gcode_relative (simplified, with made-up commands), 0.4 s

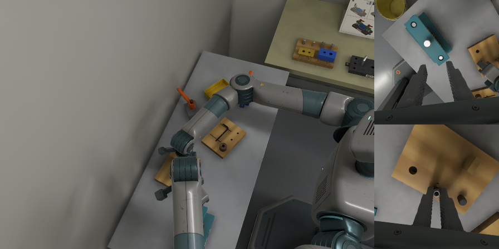R 633 42 46, 0 0 -100, 25 -97 0, 14. L 519 243 320, 0 0 -100, 87 -50 0, 40. Camera 345 535 1370, 24 -46 -86, -93 -37 -6

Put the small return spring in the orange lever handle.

T1 G91 G1 X-6.1 Y-30.2 Z60.2 A0.0 B0.0 C0.0 S12.2
T2 G91 G1 X0.0 Y0.3 Z-0.1
